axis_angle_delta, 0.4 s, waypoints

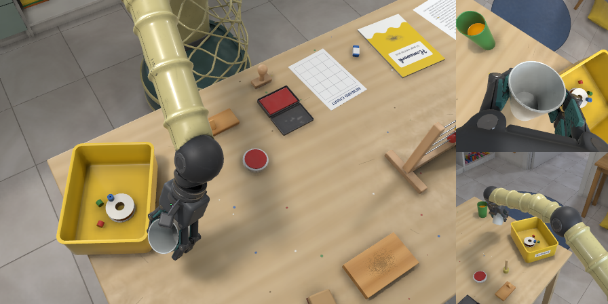R 1016 -563 894, 10 -41 -91, -97 -26 1, 67. Camera 1338 -617 1743, -44 27 -86, 51 86 0

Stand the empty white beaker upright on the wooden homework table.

position: 5.2 0.0 -3.3; rotation: -0.97 -0.25 0.00 22.2; gripper: 5.8
